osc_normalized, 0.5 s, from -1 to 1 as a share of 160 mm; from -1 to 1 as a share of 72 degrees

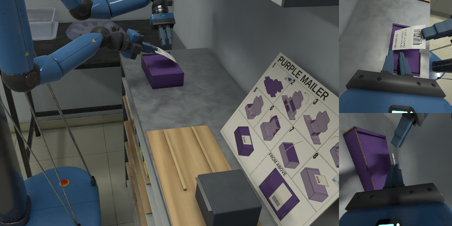R 500 61 129, 88 29 -37, 38 1 92, 0. L 573 141 117, 5 -71 -71, -100 -4 -3, 16. Base. Camera 249 -1126 637, 22 81 -55, 97 -24 4

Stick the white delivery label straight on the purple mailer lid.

[-0.012, 0.001, -0.152, 0.000, 0.000, 0.000, 1.00, 0.001, -0.094, -0.021, 0.000, 0.000, 0.000, 0.67, 0.000, 0.000, 0.000]
